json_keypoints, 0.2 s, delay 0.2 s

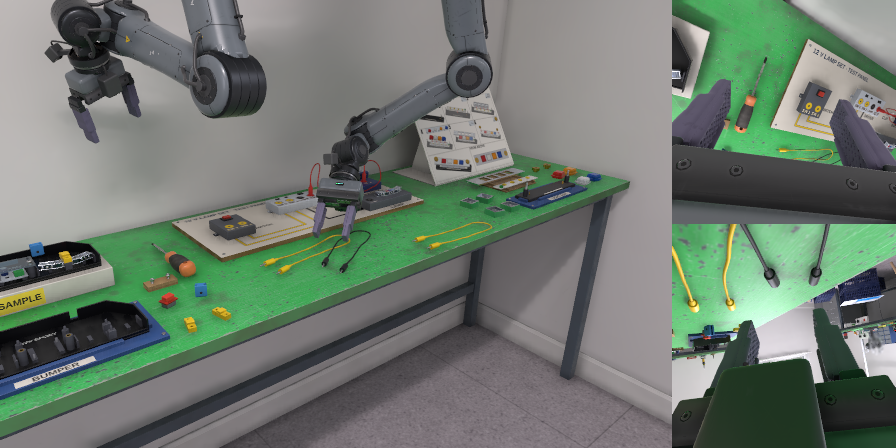R 43 -32 868, -59 48 -64, -63 -77 0, 54. L 216 366 1098, 36 -19 -91, 45 -82 35, 94. Base. Camera -950 412 1320, 84 -39 -37, -41 -91 2
{"right": {"points": [114.2, -90.1, 945.0, 66.4, -3.6, 867.7, 19.9, -60.6, 867.7]}, "left": {"points": [173.0, 389.3, 1208.0, 241.5, 319.6, 1118.0, 190.2, 413.4, 1078.5]}, "base": [0.0, 0.0, 0.000]}

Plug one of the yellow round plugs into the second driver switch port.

{"right": {"points": [99.6, -66.6, 927.2, 46.9, 0.7, 839.9, 19.8, -36.1, 839.8]}, "left": {"points": [173.0, 389.4, 1208.0, 241.5, 319.7, 1118.1, 190.2, 413.5, 1078.5]}}
